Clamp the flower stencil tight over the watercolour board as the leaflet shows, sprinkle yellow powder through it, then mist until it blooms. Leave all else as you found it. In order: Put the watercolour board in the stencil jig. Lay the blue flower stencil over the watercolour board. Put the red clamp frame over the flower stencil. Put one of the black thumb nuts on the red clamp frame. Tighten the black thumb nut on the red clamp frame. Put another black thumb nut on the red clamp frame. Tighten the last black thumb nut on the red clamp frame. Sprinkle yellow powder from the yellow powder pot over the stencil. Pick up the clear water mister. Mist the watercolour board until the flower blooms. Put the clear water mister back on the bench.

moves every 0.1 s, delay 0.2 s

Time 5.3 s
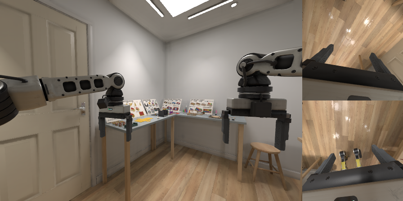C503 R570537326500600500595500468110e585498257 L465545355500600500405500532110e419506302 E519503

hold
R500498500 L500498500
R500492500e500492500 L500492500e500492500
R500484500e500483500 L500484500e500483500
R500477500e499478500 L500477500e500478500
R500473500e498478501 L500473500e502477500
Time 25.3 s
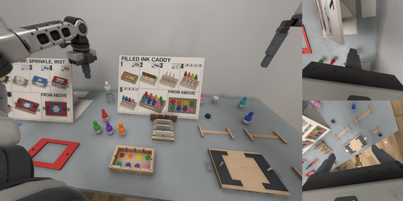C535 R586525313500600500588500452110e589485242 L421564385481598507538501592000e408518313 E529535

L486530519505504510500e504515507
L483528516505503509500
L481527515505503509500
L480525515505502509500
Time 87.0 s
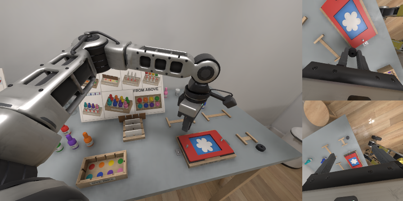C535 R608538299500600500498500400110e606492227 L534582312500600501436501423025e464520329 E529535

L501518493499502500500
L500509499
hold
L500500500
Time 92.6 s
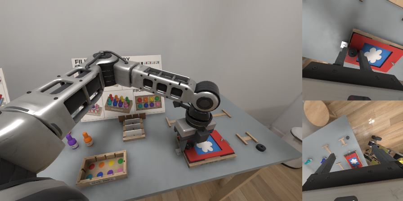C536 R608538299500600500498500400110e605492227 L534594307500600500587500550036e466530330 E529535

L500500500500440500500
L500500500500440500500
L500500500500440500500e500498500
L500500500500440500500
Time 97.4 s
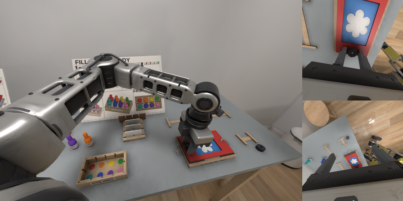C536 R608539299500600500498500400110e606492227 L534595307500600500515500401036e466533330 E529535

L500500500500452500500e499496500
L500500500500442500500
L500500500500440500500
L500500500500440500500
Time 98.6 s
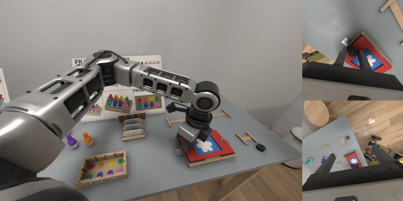C535 R608538299500600500498500400110e605492227 L534594307500600500548500588036e466530330 E529535

L500500500500440500500
L500500500500440500500
L500500500500440500500e499496500
L500500500500440500500
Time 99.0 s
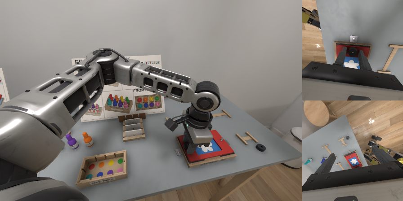C536 R608538299500600500498500400110e605492227 L534594307500600500471500596036e466529330 E529535

L500500500500440499500
L500500500500441499500
L500500500500441500500e502496499
L500500500500440500500
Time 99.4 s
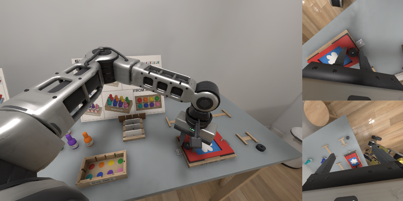C536 R608538299500600500498500400110e605492227 L534594307500600500407500537036e466528330 E529535

L500500500500444500500
L500500500500465500500
L500500500500487500500
hold
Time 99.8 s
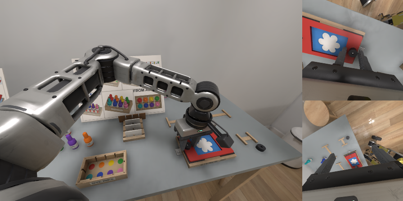C536 R608538299500600500498500400110e605492227 L534594307500600500407500464036e467527330 E529535

hold
L500500500500501500464
hold
hold
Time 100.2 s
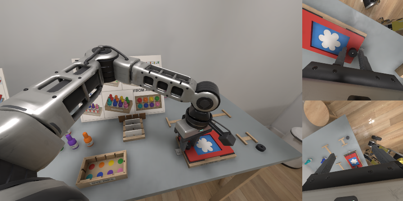C536 R608538299500600500498500400110e605492227 L534594307500600500407500463025e467527330 E529535

hold
L501500500500504500500
L501500500500525500500e499496500
L501500500500547500500
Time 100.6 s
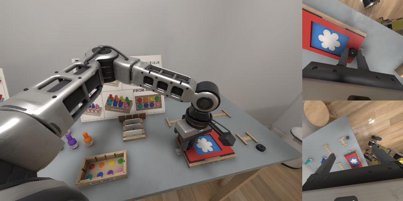C535 R608538299500600500498500400110e606492227 L534594307500600500406500465025e467527330 E529535

L501500500500558500500
L501500500500560500500
L501500500500560500500e501503500
L501500500500561500500
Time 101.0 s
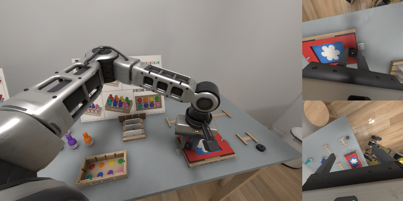C536 R608538299500600500498500400110e606492227 L534594307500600500409500541025e466528330 E529535

L501500500500561500500
L501500500500560500500e500500500
L501500500500560500500
L501500500500561501500
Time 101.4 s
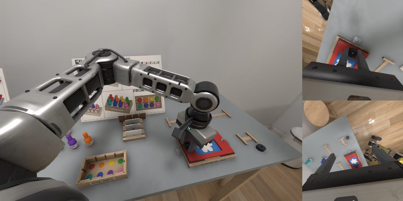C536 R608538299500600500498500400110e606492227 L533594307500600500486500599025e466529330 E529535

L501500500500561501500
L502500499500560500500e501501500
L501499499500560500500
L501499499500561500500
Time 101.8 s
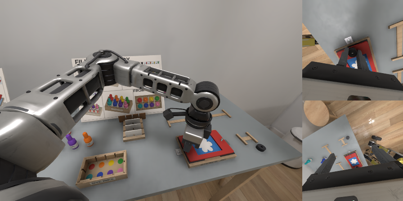C536 R608538299500600500498500400110e606492227 L533594307500600501560500580025e466530330 E529535

L501499499499561500500e500501500
L501499499499561500500
L501499499500560500500
L501499499500560501500e501500500
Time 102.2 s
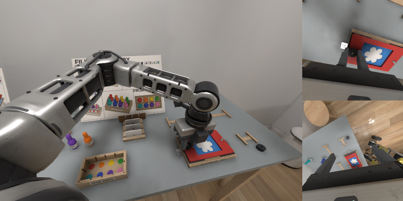C536 R608538299500600500498500400110e605492227 L534594307500600500600500502025e466531330 E529535

L501499499500560501500
L501499499500560501500
L500499499500560500500e500501500
L500499499500556500511
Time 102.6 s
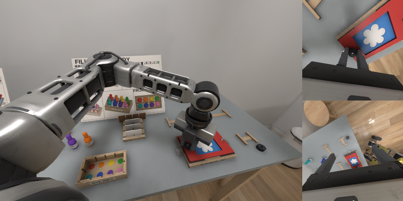C536 R608538299500600500498500400110e605492227 L534594307500600500555500416025e466532330 E529535

L500499499500535500500
L500500500500513500500
hold
L500500500500496500500
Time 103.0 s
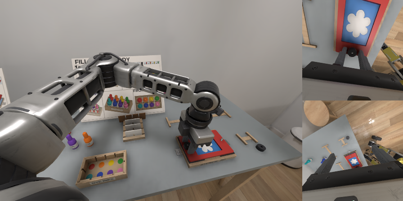C535 R608538299500600500498500400110e605492227 L534594307500600500515500401036e466532330 E529535

L500500500500475500500
L500500500500452500500e500498500
L500500500500442500500
L500500500500440500500e500497500
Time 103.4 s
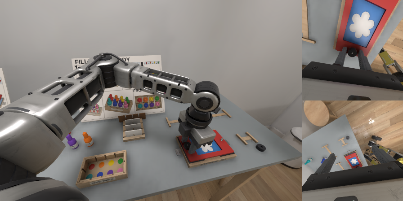C536 R608538299500600500498500400110e605492227 L534594307500600500549500413036e466532330 E529535

L500500500500440500500
L500500500500440500500e499496500
L500500500500441500500
L500500500500441500500
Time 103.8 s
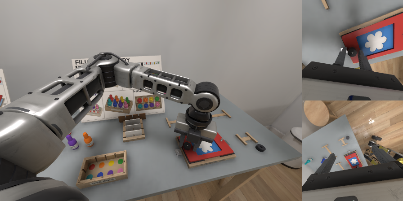C535 R608538299500600500498500400110e606492227 L534594307500600500599500484036e466531330 E529535

L500500500500440500500
L500500500500440500500e499495500
L500500500500440500500
L500500500500440500500
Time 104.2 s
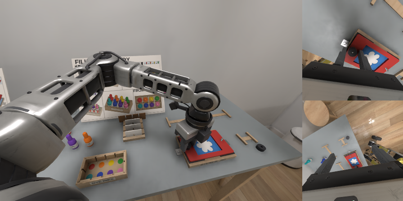C536 R608538299500600500498500400110e605492227 L534594307500600500574500567036e466530330 E529535

L500500500500440500500
L500500500500441500500e502496499
L500500500500441500500
L500500500500440500500
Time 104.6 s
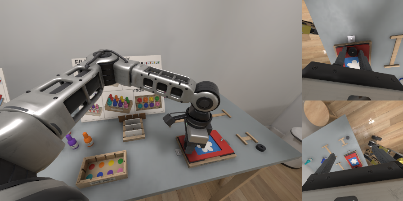C536 R608538299500600500498500400110e605492227 L534594307500600500494500600036e466529330 E529535

L500500500500440500500
L500500500500440500500e501494499
L500500500500440500500
L500499500501441500500
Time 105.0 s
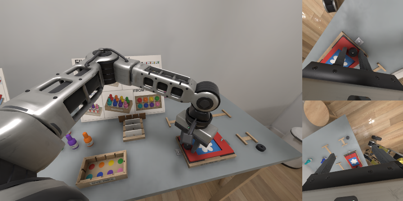C536 R608538299500600500498500400110e605492227 L534594307500600500412500548036e467528330 E529535

L500500500500441500500
L500500500500444499500
L500500500500465499500
L500500500500488500500
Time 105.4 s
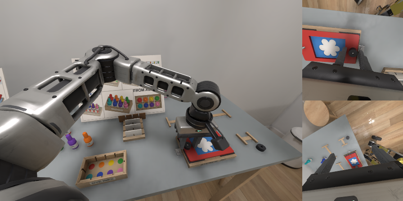C535 R608538299500600500498500400110e605492227 L534594307500600500403500474036e467527330 E529535

L500500500500498500500
hold
hold
L500500500500500500464
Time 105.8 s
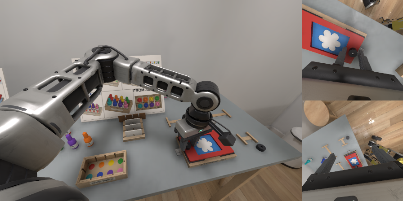C535 R608538299500600500498500400110e605492227 L534594307500600500407500463036e466527330 E529535

hold
hold
hold
L500500500500504500500e502496499
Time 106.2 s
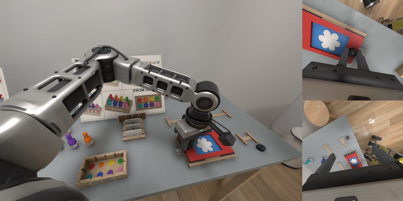C535 R608538299500600500498500400110e605492227 L534594307500600500407500463025e466527330 E529535

L500500500500523500500
L500500500500544500500
L501500500500554500500
L501500500500556500500e501502500
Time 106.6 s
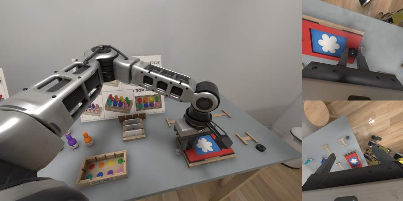C536 R608538299500600500498500400110e606492227 L534594306500600500400500507025e466527330 E529535

L501500500500556500500
L501500500500553500500
L500500500500500500500
hold
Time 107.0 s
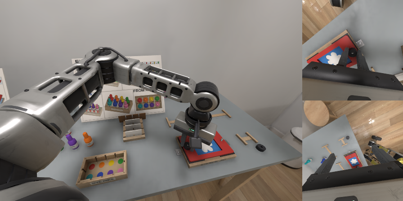C536 R608538299500600500498500400110e606492227 L534594307500600500429500571025e466529330 E529535

hold
hold
hold
L500500500500504500500
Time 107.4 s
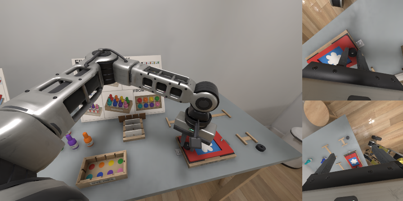C535 R608538299500600500498500400110e606492227 L533594307500600500417500556025e466529330 E529535

L500500500500523500500e500499500
L500500500500544500500
L500500500500554500500
L501500500500555500500e500500500
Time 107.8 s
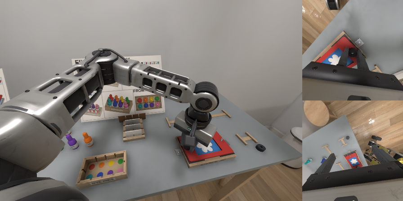C535 R608538299500600500498500400110e606492227 L533595307500600500440500580025e466530330 E529535

L501500500500555500500
L501500499500556500500
L501500499500556500500
L501500499500556500500e500499500
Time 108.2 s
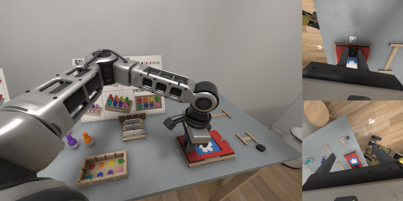C536 R608538299500600500498500400110e606492227 L533594307500600500519500598025e466530330 E529535

L501500499500556500500
L501500499500556500500
L500500499500556500500
L500500499500556500500e500500500
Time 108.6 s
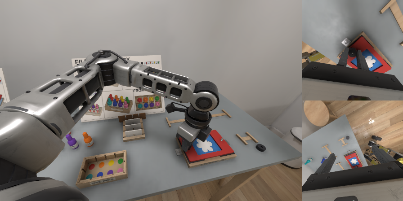C536 R608538299500600500498500400110e606492227 L533594307500600500586500551025e466531330 E529535

L500500498500556500500
L500500498500554500500
L500500498500549500500
L500500498500544500500
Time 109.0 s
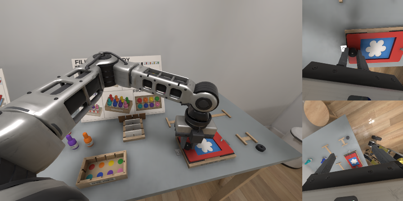C536 R608538299500600500498500400110e606492227 L534595307500600500593500463025e466532330 E529535

L499500498500541500500e499497500
L499500499500541501500
L499500499500541501500
R500500500 L500500500500500500500
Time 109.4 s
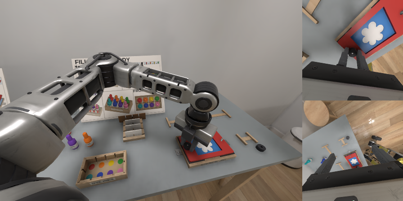C536 R608538299500600500498500400110e605492227 L534594307500600500561500421025e466531330 E529535

hold
hold
hold
hold
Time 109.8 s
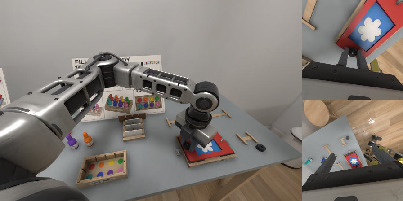C535 R608538299500600500498500400110e606492227 L534594307500600500561500421025e466532330 E529535

L500500500500500500500
L500500500500506500500
L500500500500513500500
L500500500500516500500
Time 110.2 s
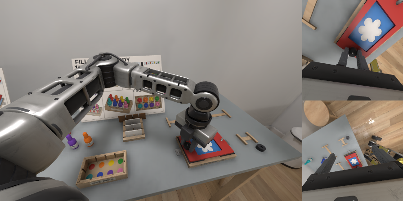C535 R608538299500600500498500400110e606492227 L534594307500600500559500419025e466532330 E529535

L500500500500516500500e499496500
L500500500500512500500
L500500500500508500500
L500500500500507500500
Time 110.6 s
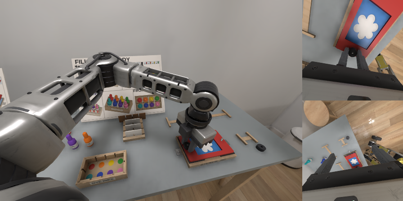C535 R608538299500600500498500400110e605492227 L534594307500600500541500409025e466531330 E529535

L500500500500506500500
L500500500500506500500
L500500500500507500500
L500500500500507500500
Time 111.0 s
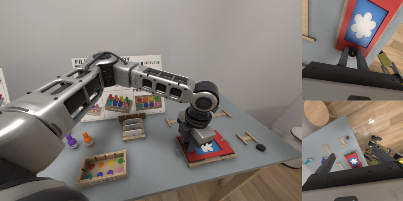C536 R608538299500600500498500400110e605492227 L534594307501600500533500406024e466531330 E529535

L500500500500506500500
L500500500500506500500
L500500500500506500500
L500500500500507500500
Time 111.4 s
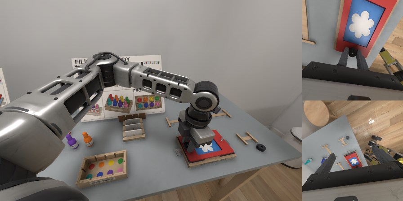C535 R608538299500600500498500400110e605492227 L534594307501600500526500403024e466532330 E529535

L500500500500507500500
L500500500500506500500
L500500500500499500500
hold
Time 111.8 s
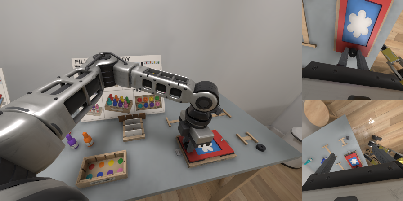C535 R608538299500600500498500400110e605492227 L534594307501600500518500402024e466532330 E529535

hold
hold
hold
L500500500500503500500
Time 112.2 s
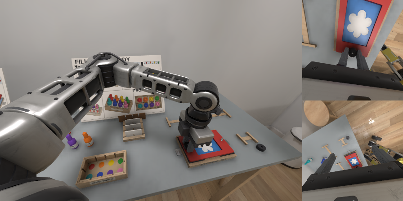C536 R608538299500600500498500400110e605492227 L534594307501600500520500402024e466532330 E529535

L500500500500508500500
L500500500500511500500
L500500500500511500500
L500500500500508500500
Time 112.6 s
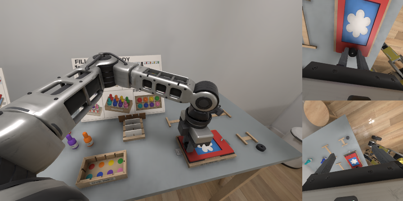C535 R608538299500600500498500400110e605492227 L534594307501600500512500401025e466532330 E529535

hold
hold
hold
hold
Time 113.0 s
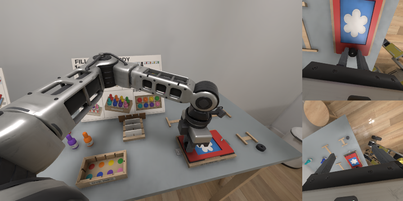C535 R608538299500600500498500400110e605492227 L534594307501600500506500400025e466532330 E529535

L500500500500501500515
hold
hold
hold
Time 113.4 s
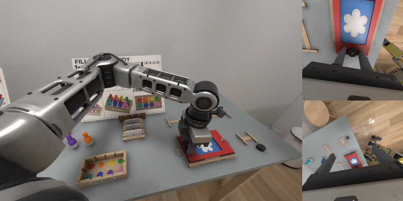C536 R608538299500600500498500400110e605492227 L534594307501600500505500400040e466532330 E529535

R500505501500498500500 L500496500
R500514503500495500500 L500489500
R499527505500489500460 L498484501500498500500
R499539507500481500460 L493483503500494500500
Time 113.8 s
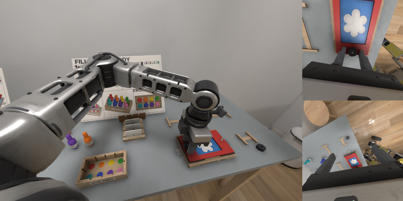C535 R608542300500600500504500400108e606493228 L534591307501600500505500400040e465531330 E529535

R499547509500473500460 L486481507500487500500
R498550510500468500472e508520510 L477479511500479500500e474486501
R498552510500465500500e507521512 L470477515500470500500e466485500
R498552510500464500500e507524513 L465476517500462501500e461487498
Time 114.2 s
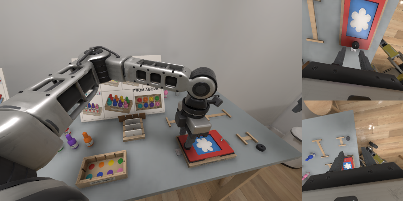C536 R607560303500600500538500408042e610501231 L528584310501600500524500403040e458527331 E529535

R499551509500466500500e505525513 L463476518500457501500e460488496
R499549509500470500500e503524513 L463478518500456501500e460490494
R499542508500477500500e502521512 L464478518500456500500e461492491
R499532506501485500500e501515509 L463478518499456500500e461493489
